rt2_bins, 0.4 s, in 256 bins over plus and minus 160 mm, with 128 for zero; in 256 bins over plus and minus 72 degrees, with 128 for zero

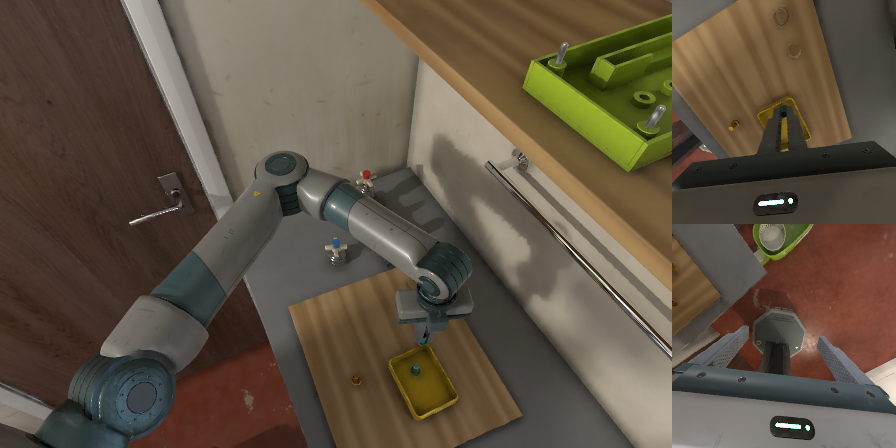R 362 2 328, 0 0 -100, 0 -100 0, 128. L 436 575 117, 0 0 -100, 90 43 0, 11. Camera 431 201 956, -26 55 -79, 93 36 -5

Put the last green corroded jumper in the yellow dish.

0 128 128 128 128 128 128 0 151 83 114 128 128 110 254
